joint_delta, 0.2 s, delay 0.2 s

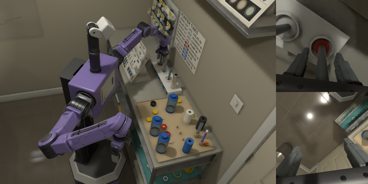R joints 169 78 43 108 0 -156 95, 380 -409 400, 0 0 -100, 0 100 0, 94. L joints 144 51 -46 71 15 -58 10, 303 731 98, -1 0 -100, -85 52 1, 58. Torso joints 824. Base. Camera 583 -925 1366, -19 67 -72, 94 34 7

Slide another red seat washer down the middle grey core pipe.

R501501499500500499501500 L519486485508505488503500 B500500500
